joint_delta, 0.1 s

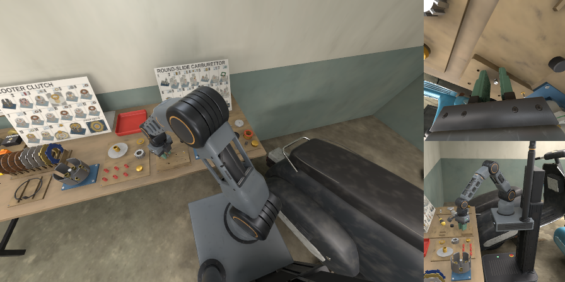R joints -34 32 104 0 44 -9, 438 257 39, 0 0 -100, 69 -73 0, 21. Torso joints 459. Base. Head -17 54. Camera 10 145 650, 57 -17 -80, -29 -96 0

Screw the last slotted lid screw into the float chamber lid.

R500500500500499500479
